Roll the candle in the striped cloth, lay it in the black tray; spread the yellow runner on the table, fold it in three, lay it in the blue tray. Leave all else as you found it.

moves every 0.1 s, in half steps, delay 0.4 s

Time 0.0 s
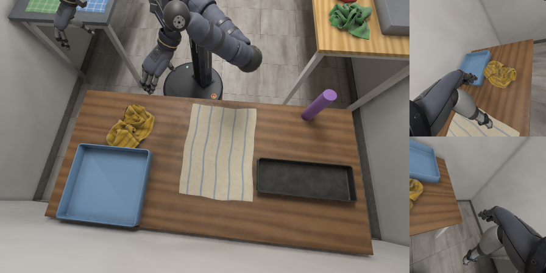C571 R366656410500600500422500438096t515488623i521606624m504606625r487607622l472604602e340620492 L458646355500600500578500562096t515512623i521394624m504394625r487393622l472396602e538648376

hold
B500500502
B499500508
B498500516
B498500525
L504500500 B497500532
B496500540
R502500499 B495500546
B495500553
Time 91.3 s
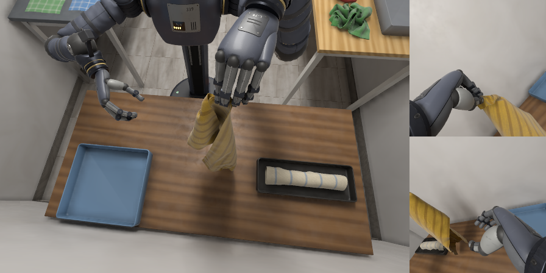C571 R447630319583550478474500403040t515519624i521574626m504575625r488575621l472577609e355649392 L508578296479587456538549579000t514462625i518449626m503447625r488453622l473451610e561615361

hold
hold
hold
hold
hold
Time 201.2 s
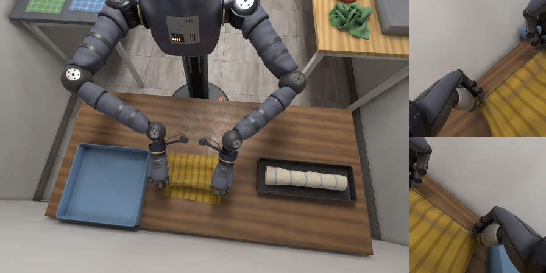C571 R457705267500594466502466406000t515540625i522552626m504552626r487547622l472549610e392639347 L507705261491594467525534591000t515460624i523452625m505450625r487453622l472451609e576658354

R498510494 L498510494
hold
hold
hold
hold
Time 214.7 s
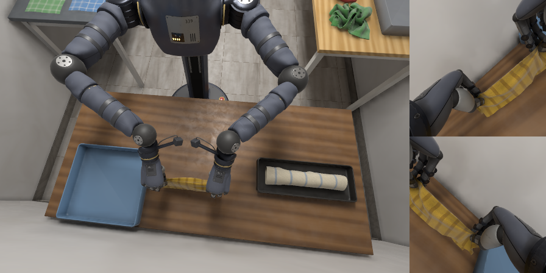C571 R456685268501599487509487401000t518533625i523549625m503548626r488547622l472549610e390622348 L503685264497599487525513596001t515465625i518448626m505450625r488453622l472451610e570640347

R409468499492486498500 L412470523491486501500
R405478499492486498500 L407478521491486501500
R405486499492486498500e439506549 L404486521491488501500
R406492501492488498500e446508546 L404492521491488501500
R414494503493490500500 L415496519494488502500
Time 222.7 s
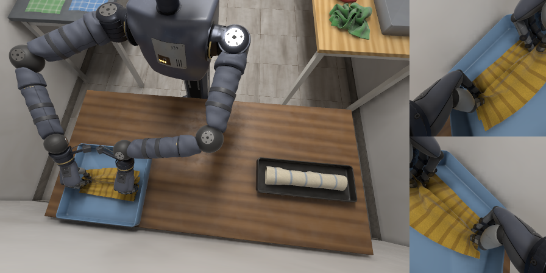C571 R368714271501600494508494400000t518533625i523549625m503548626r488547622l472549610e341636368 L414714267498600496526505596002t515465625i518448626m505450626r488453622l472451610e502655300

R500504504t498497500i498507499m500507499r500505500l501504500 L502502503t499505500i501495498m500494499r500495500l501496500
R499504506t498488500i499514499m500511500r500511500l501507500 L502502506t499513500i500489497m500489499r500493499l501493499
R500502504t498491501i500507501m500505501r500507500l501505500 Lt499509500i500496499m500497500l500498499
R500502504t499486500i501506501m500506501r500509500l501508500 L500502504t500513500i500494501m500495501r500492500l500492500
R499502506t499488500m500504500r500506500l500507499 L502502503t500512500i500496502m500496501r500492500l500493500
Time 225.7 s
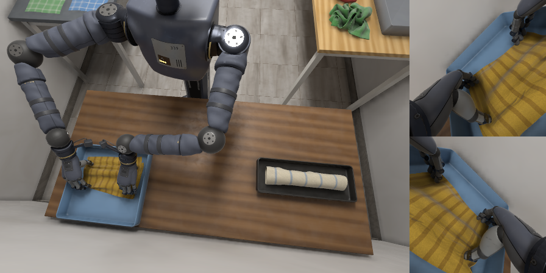C571 R367715278501600495508495400082t516496624i521594626m504594625r487594621l473595607e339635373 L416715274498600496526505596082t516504624i521407626m504407625r487407622l472406607e503656300

Lt498498500m500501500r500502500l500503501
Rt499507500m500498500r500498500l500498500 Lt498500500i500499500l500501500
Rt499503500m500498500r500497500l500498500 Lr500502500
Rr500497500l500498500 Lt498501500
Rt499501500i500499500r500497500l500498500 Lt498502500i500499500
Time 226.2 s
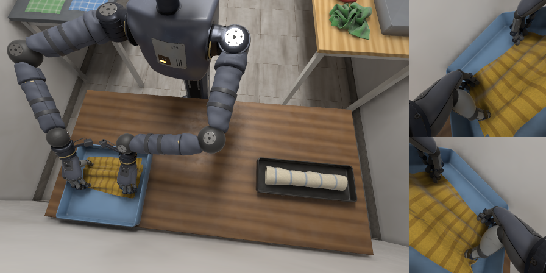C571 R367715278501600495508495400074t516502625i521591626m504591625r487589621l473591609e339635373 L416715274499600496526504596071t517495625i521410626m504409625r487412622l472411609e504655300

Rm500499500 L499502498500500500500l499497499
hold
Rr500499500 Lt499501499
Rm500499500
L499500498500500500500
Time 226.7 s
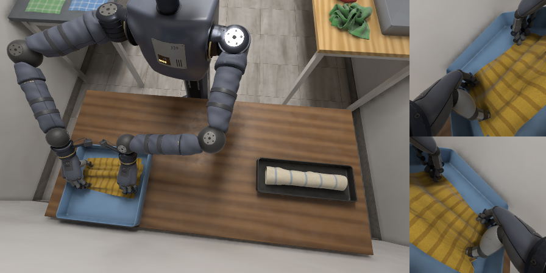C571 R367715278501600495508495400070t516504625i521589626m504589625r487585621l473586609e339635373 L416715274499600496526504596072t516497625i521409626m504410625r487414622l473415610e503655300

L499500498
Lt499500500r500501500l499497499
hold
hold
R499506498501500502500t499501500i500501500m500502500r500502500l500502500 L502504499502500499500t499501500m500499500r500498500l499495499
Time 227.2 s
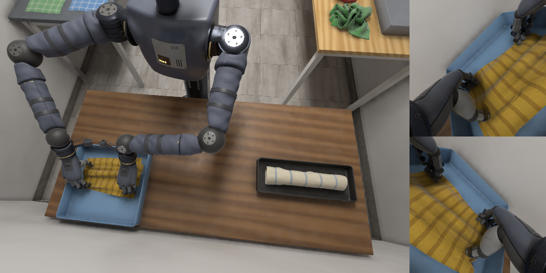C571 R367715278501600495508495400070t516503625i521589626m504588625r487584621l473586609e339635373 L416715274499600496526504596073t516497625i521409626m504410625r487414622l473415610e503655300

R499506498503500501500t499498500i500504500m500505500r500507500l499507499 L503508498t499503500i500497500m500497500r500493500l500494498
R498506497506500501500t499495500i500505500m500507500r500510500l500509498 L502508496504500500500t499504500i500496499m500495500r500490500l500493498
R498506497506500501500m500505500r500508500l500506498 L501506497506500498500t498505500i500495500m500495500r500491500l499490496
R500504496t499489499i500508500m500508500r500510500l500507497 L501506497t498508500i500495500m500493500r500493500l499492497
R498504494t499491499i500505500m500504500r500505500l500504498 L501506497t498507499i500496500m500493500l499493497
R499504491t499487497i500507499m500508500r500508500l500506497 L500506496t499507499i500495499m500492500r500496500l499493497
R499502491m500505500r500505500 L500506493t499507498i500494499m500491500r500496500l499493497
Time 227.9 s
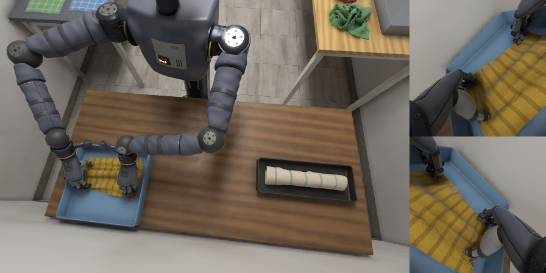C571 R367715278500600499508499400077t516501625i521593626m504594625r487593622l472594607e340634371 L416715273499600499526501597079t517500625i521406626m504406625r487406622l473410609e503656300

R500502493t498490497i500506499m500509500r500506500l500505497 Li500495499
R502502492t499493497m500508500r500504500 L500506496m500494499
R502502492t500500501 L500504496t501500500i500501500
R502502492t501505502 L500504496t501497501i500502501m500499500
hold
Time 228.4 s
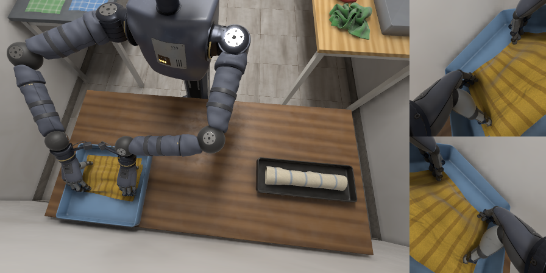C571 R367716276500600500508500400096t515487622i521603625m504602625r487604622l472602604e340635370 L416715273499600499526501597096t514510624i521397625m504397625r487398622l472400605e503656300

Rt500503501 Lt501497501i500502501m500501501
Rm500500499 Lt500497501i500502501m500502501
R499500498m500499499
Rm501498500 Lt500494501r500503500l500502501
Lt500490502i500502500m500503500
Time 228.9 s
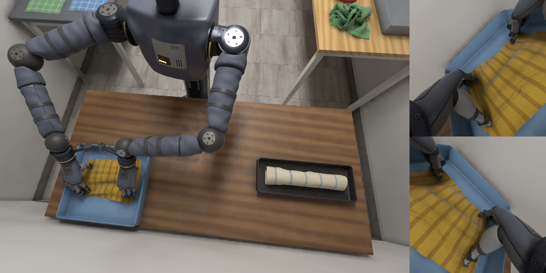C571 R367716275500600499508499400096t515487623i521604625m504609625r487607622l473602604e341635369 L416715272499600499526501597096t515510624i521397625m504394625r487398622l472399604e503656300

Rm500498500 Lt500490502i500503501
Rm500498500 Lt500493501m500503500r500502500
Lt500497500i500501500r500502500l500501500
Lt501500500
Lt500501500i500499500l500499500
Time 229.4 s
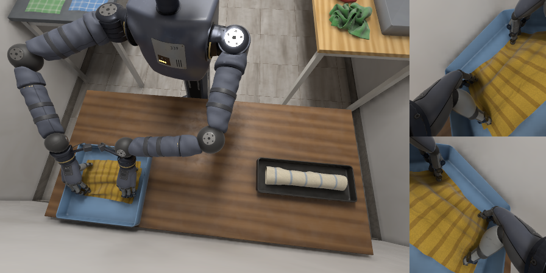C571 R367716275500600499508499400096t515487623i521604625m505608625r487607622l473602604e341635368 L416715272499600499526501597091t515504625i521399626m504396625r487400622l472402606e503656300

L500506500t500501499i500497499
Lt500502499
Li500497499
Li500497499r500502500l500501500
Rl499502499
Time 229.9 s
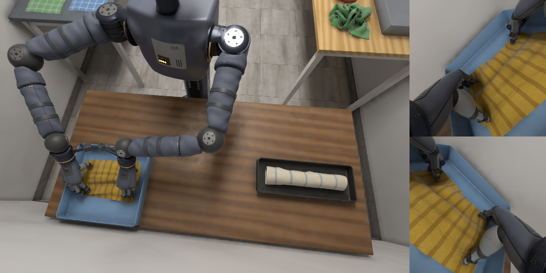C571 R367716275500600499508499400096t515488623i521604625m504606625r487607622l473602603e341635368 L416715272499600499526501597087t515502625i521402627m504398625r487402622l473404607e503655300

hold
hold
hold
hold
hold
hold
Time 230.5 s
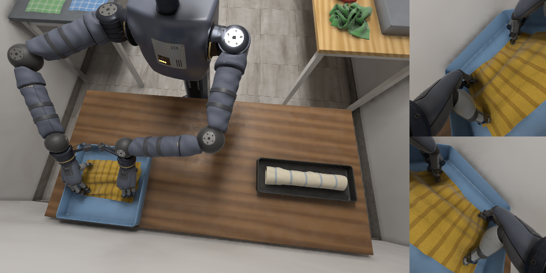C571 R367716275500600499508499400096t515488623i521604625m504606625r487607622l472604602e341635368 L415715272499600499526501597089t514504624i521402627m504398625r487404622l473404606e503656300

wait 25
R500492500 L500496500
R500484500t500510502i500496501m500494501r500496500l500497502 L500488500t501499500i500498499
R501484497t500511502i500488501m500487501r500488500l500491505 L501488497t501492501i500501500m500503500
R501490494t500510501i500490500m500487500r500489500 L500492496t501483502i500505501m500505501
R502496492t500506500i500494499m500496500r500491500l500497502 L498496494t501478501i500507501m500507501l500500501
R500498493t500504500m500497500l501497501 L498496494t500503499i501492498m500503500r500503500l500503502
Rt500506501i500499500m500497500 L498498497t499510498i501496497m500504499r500504500
R500500500t500501500i500500499m500498500 Li500496497m500503500l500501501
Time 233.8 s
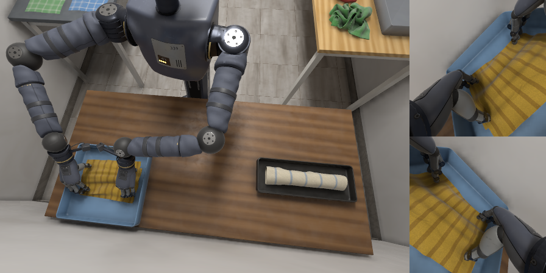C571 R367713274500600499508499400081t515498624i521592626m504595626r487597622l472597606e341634369 L416713271500600500526501597077t515496625i520407628m504401625r487404622l473404606e503655300

Lt500503499i500501498m500501500r500500499
Ri500501500l499503499 Lt500493500i500495500m500502500r500500499l499500500
R500502500t500499500 L500502500t500494501i500496501r500499500
R501506497 L501506497t500500501i500499500m500501500l500499499
R501512497 L500512496498500501500t500506500i500503499m500499500l500497499
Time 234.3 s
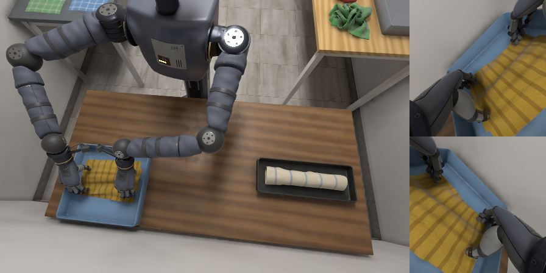C571 R367713273500600499508499400074t515503625i521591625m504592625r487593622l473591609e341634368 L415713270500600500526500597076t515498624i521408626m504407625r488408622l473407608e503654300

R502516496 L500516496t500507499i500503499m500498500r500499500
R501514497 L498516497
R502510499t500498500i500502500m500502500r500502500l500502499 L499510498499502498500t500504500i500499500m500497500r500498500l500498499
Rt500494500i500506500m500506500r500506500l500505498 L500510500t500505500i500496500m500495500r500497500l500497499
Rt501493500 L500510500500500500500t501505500i500496500m500494500
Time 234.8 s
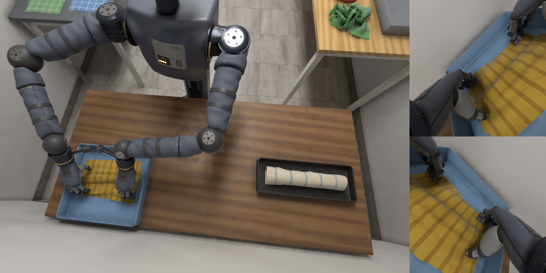C571 R367715273500600499508499400075t515501624i521592625m504592626r487593622l473593608e342635367 L415715270499600499526501597076t515498625i521406626m504408625r487406622l473406607e502656300

Rt501493500 Lt501505500i500497500
R498508501t502495500i500502500m500502500r500502500l500503499 Lt501505500i500498500m500495501r500498500
Rt502495499i500503500m500504500r500503500l500503498 Lt501506499i500498499m500494500l500499499
Rt501495499i500503500r500503500 Lt501508498i500497499m500492500r500497500l500498499
Rt501493498i500504500m499507500r500505500l499505498 Lt502509498m499491500
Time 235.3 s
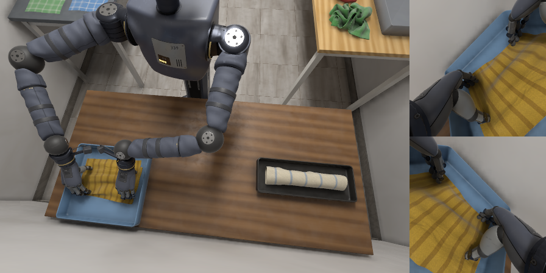C571 R368715272500600500508500400088t514494625i521598625m504597626r487598622l472598606e342635366 L415715269499600498526502596084t514502625i521402626m504404625r487403622l472402606e502656300

R498508501 Lt502509499i500499501m499491500
Rm499506499 Lm499491500
Rt500497499m500503499
Rt499504501i500499500m500499500r500494500l500497502 Lt500499500m500497500r500504500l500502501
Rt499511503i500497501m501496501 Lt499492502i500503501m500502500r500505500l500504502
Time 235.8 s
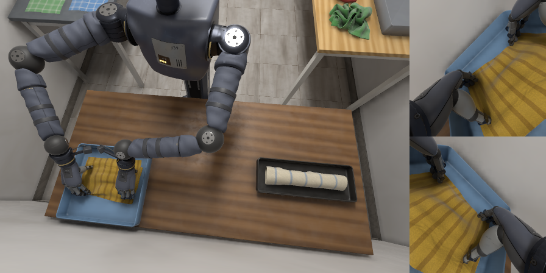C571 R368716273500600499508499400096t516488623i521603625m504604626r487604622l472601604e342635366 L415715270499600498526502596094t515509624i521399625m504402625r487400622l472400605e502656300

Rt499515504i500496501m500495501 Lt499485503i500507501m500505500
Ri500496501m500495500r500497500l500497502 Lt500485503r500502500
Rt500507502i500499500m500497500 Lt500489502
Rt500502501r500498500 Lt501494501m500502500r500502500l500502501
R499510498497498499500t500501500i500502499r500498500 Lt501498500i500500499m500501500r500502500
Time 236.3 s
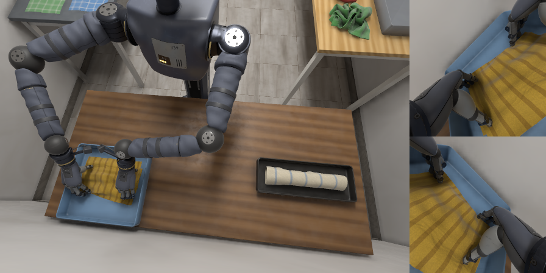C571 R368715273500600499508499400094t515491624i521599626m504603626r487599622l472600605e342635366 L415715270499600498527502596091t515507624i521401626m504401625r487404622l472404606e502656300

Rt501500500l500501500 Lt501500500
Rt500501500 L501510497i500499500r500502500
Rr500499500l500499500 Ll500501501
R497506499l500499500 Lt500500499
R497496499t500501501
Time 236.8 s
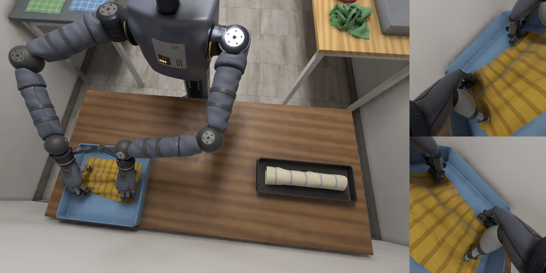C571 R368715273500600499508499400091t515493624i521598626m504600626r487596622l472596607e342635367 L415715270499600499526502596083t515502625i521404626m504404625r487407622l472406607e502656300

R498486501t500503501i500499500m500499500r500499500 Li500500499
R498484501500502500500t500510502i500495501m500497500 Lr500501500
R501488502500504500500t501518503i500491501m500495500 Li500500499m500501500r500502500l500501501
R502494503t501520502i500490501m500495500 Lt500498500i500501500r500502500l500502501
R500498504500504500500t500516501i500492501m500496500r500499500l500499501 Lm500502500r500502500
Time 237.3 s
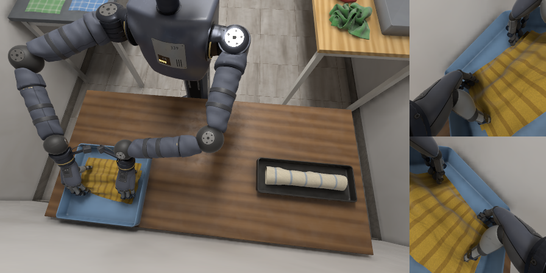C571 R368714273500600499509499400090t515493625i521598626m504600626r487595622l472595607e341635367 L415715269499600498526502596085t515504624i521404626m504405625r487408622l473407608e502656300

R500500504500504500500t500510499i500495500m500496500r500498500 Lt500497501
R503500505r500497500l500498501 Li500502500r500502500l500501500
R503500505500504500500t500503498i500498499m500497499l500498501 Lm500502501
R500500504t499481497i500507498m500497499r500497500l500497501
Rt499486498i500504499m500497500r500496500l501497501
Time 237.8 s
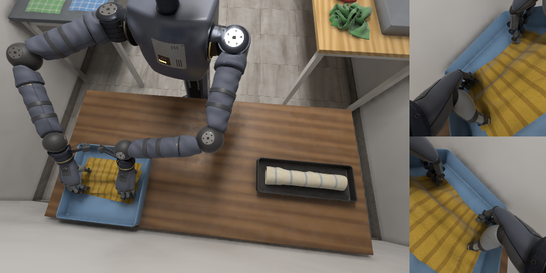C571 R368712274500600499505499400057t515518627i521586627m504593626r487594622l472595607e341634369 L415715269499600498526502596085t515504624i521404625m504406625r488411621l473409609e502656300

Rt500496499i500502499l501497501
Rt500499500 L499500498
Rt500499500i500499500m500499500l500499500
hold
hold
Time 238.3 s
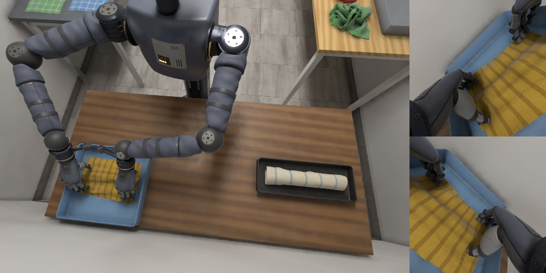C571 R368712275500600499503499400066t515507625i521589626m504588625r488588622l473591609e340634369 L415715269499600498526502596083t515504624i521406625m504406625r488412621l473410609e502656300

L501502502
Rt500499500m500501500r500501500l500501500
R501504497 Lr500499500
R501508497500502500500 Li500499500m500499500r500495500l500498499
R500512496 L500504500m500498500r500493500l500496499
